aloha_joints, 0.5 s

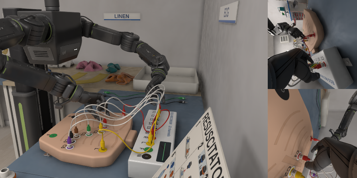R joints 64 90 -111 139 -23 -31 29, 387 -272 81, 70 -27 -66, 35 94 -2, 20, tips 13 17 105, 13 63 105, 5 37 59, -8 34 54, -19 34 47. L joints 76 8 -96 59 -42 42 40, 578 -135 103, 52 -57 -64, 77 63 6, 20, tips 13 -17 104, 13 -63 105, 6 -37 61, -9 -34 53, -18 -33 49. Torso joints 729. Base. Camera 662 -994 431, -21 93 -30, 98 22 0
[1.318, 0.146, -1.675, 1.023, -0.739, 0.729, 0.696, 0.25, 0.013, -0.017, 0.104, 0.013, -0.063, 0.105, 0.006, -0.037, 0.061, -0.009, -0.034, 0.053, -0.018, -0.033, 0.049, 1.110, 1.567, -1.933, 2.426, -0.400, -0.535, 0.507, 0.25, 0.013, 0.017, 0.105, 0.013, 0.063, 0.105, 0.005, 0.037, 0.059, -0.008, 0.034, 0.054, -0.019, 0.034, 0.047, 0.729, 0.000, 0.000, 0.000]

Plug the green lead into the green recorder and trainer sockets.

[1.498, 0.280, -1.767, 1.067, -0.839, 1.059, 0.579, 0.24, 0.012, -0.016, 0.104, 0.013, -0.062, 0.105, 0.006, -0.036, 0.063, -0.009, -0.034, 0.055, -0.018, -0.033, 0.050, 1.338, 1.131, -1.951, 2.410, 0.238, -0.811, 0.330, 0.24, 0.013, 0.017, 0.105, 0.012, 0.062, 0.105, 0.005, 0.037, 0.062, -0.008, 0.034, 0.055, -0.017, 0.033, 0.050, 0.730, 0.000, 0.000, 0.000]
